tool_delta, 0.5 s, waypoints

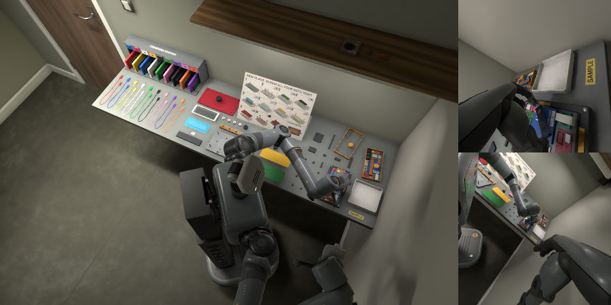R 236 1124 159, 1 97 -24, 50 21 84, 96, tips 17 -13 122, 29 106 123, 6 107 125, -18 107 121. L 411 1449 571, -6 97 22, -93 3 -37, 44, tips 17 -5 120, 27 -87 122, 6 -45 71, -13 -41 63. Base. Camera 2304, -7 88 47, 100 8 0

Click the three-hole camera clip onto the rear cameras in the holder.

R500500500t500500500i500500500r500500500 L497499488502502509481t500487487i499514487m500501504r500500503 B500500500
